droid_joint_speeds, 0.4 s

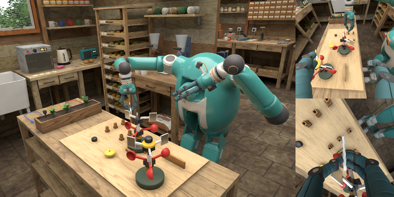R joints 75 74 -52 115 98 -90 -85, 415 -226 198, 1 13 -99, -80 60 7, 3, tips 0 -11 145, 12 9 147, -12 9 146. L joints 59 59 -4 105 -66 93 -125, 428 170 384, 7 -78 -62, -99 0 -11, 126, tips 0 75 145, 12 -74 147, -12 -74 147. Torso joints 478. Base. Camera 1182 685 715, -66 -66 -36, -70 72 -3

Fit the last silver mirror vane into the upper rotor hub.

[0.50, -0.30, -0.04, -0.21, 0.21, -0.34, 1.90, 1.00, 0.000, 0.000, 0.000, 0.000, 0.000, 0.000, 0.000, 0.000, 0.000, 0.00, 0.00, 0.00, 0.00, 0.00, 0.00, 0.00, 0.00, 0.000, 0.000, 0.000, 0.000, 0.000, 0.000, 0.000, 0.000, 0.000, 0.000, 0.000, 0.000, 0.000]
